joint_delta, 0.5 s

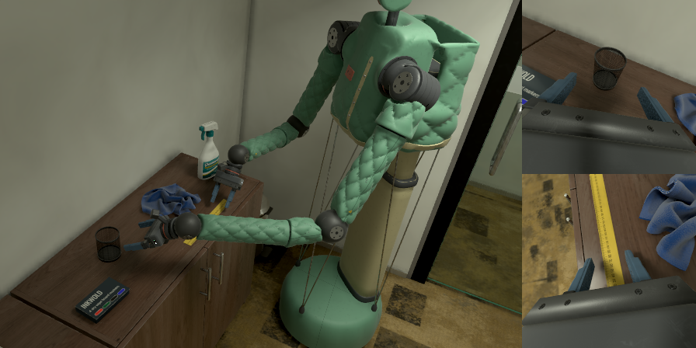R joints 4 22 -32 111 -154 60 -9, 640 -36 37, 47 47 -75, 71 -71 0, 56. L joints 27 12 -14 74 -133 41 -33, 1003 175 117, 76 -46 -46, -52 -85 0, 110. Torso joints 906. Camera 1125 1452 1276, -33 -75 -57, -94 33 10

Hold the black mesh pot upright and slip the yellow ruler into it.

R497497499485499488499500 L601441482281580420375488
